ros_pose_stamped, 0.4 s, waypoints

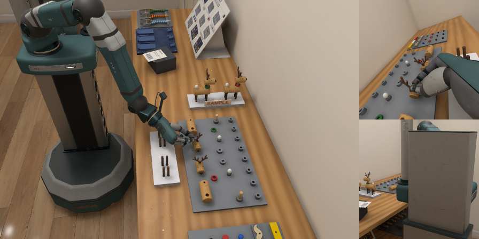R 475 556 882, -3 88 -47, 100 -1 -8, 0, tips 16 38 124, 17 55 126, 6 45 63. Base. Camera 1190 408 1707, -70 10 -71, 12 99 2
pose: {position: {x: 0.4745, y: 0.5564, z: 0.8821}, orientation: {x: -0.623, y: -0.587, z: -0.343, w: 0.386}}
gripper: {position: 0.0000}
thumb: {thumb_x: 0.0159, thumb_y: 0.0377, thumb_z: 0.1244}
index: {index_x: 0.0165, index_y: 0.0545, index_z: 0.1259}
middle: {middle_x: 0.0065, middle_y: 0.0450, middle_z: 0.0631}
base: {forward: 0.0000, left: 0.0000, turn_left: 0.000}

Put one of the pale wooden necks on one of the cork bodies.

pose: {position: {x: 0.4678, y: 0.5374, z: 0.9117}, orientation: {x: -0.630, y: -0.594, z: -0.334, w: 0.372}}
gripper: {position: 0.0115}
thumb: {thumb_x: 0.0147, thumb_y: 0.0285, thumb_z: 0.1244}
index: {index_x: 0.0148, index_y: 0.0650, index_z: 0.1258}
middle: {middle_x: 0.0065, middle_y: 0.0435, middle_z: 0.0718}
